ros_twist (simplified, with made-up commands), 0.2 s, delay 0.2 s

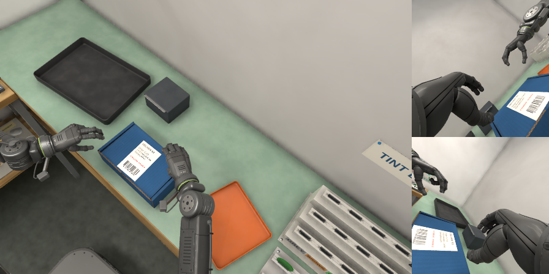R 581 -138 184, 22 56 -80, 50 64 58, 46, tips 13 9 104, 18 68 105, 3 68 105, -10 69 102, -23 70 92. L 494 73 185, 63 -32 -70, -63 32 -71, 46, tips 13 -10 104, 20 -68 105, 6 -68 105, -8 -34 55, -18 -33 50. Base. Camera 318 -401 981, 44 24 -87, 59 -81 7

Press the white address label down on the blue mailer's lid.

right_twist: {linear: {x: 0.000, y: 0.000, z: 0.000}, angular: {x: 0.00, y: 0.00, z: 0.00}}
right_gripper: {position: 0.046}
right_thumb: {thumb_x: 0.000, thumb_y: 0.000, thumb_z: 0.000}
right_index: {index_x: 0.000, index_y: 0.000, index_z: 0.000}
right_middle: {middle_x: 0.000, middle_y: 0.000, middle_z: 0.000}
right_ring: {ring_x: 0.000, ring_y: 0.000, ring_z: 0.000}
right_little: {little_x: 0.000, little_y: 0.000, little_z: 0.000}
left_twist: {linear: {x: 0.043, y: -0.125, z: -0.061}, angular: {x: 0.00, y: 0.00, z: 0.00}}
left_gripper: {position: 0.046}
left_thumb: {thumb_x: 0.000, thumb_y: 0.000, thumb_z: 0.000}
left_index: {index_x: 0.000, index_y: 0.000, index_z: 0.000}
left_middle: {middle_x: 0.000, middle_y: 0.000, middle_z: 0.000}
left_ring: {ring_x: 0.000, ring_y: 0.000, ring_z: 0.000}
left_little: {little_x: 0.000, little_y: 0.000, little_z: 0.000}
cmd_vel: {linear: {x: 0.000, y: 0.000}, angular: {z: 0.00}}
